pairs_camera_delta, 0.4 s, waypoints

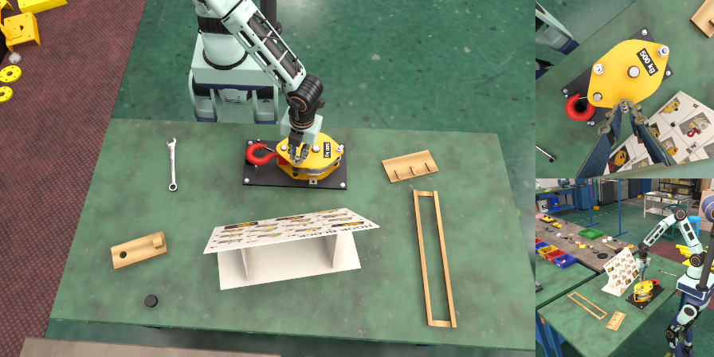R 89 -70 1081, 2 44 90, 92 34 -19, 16. Base. Camera 1096, -2 -44 -90

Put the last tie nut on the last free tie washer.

position x=+1 y=+6 z=+13 grip=-5
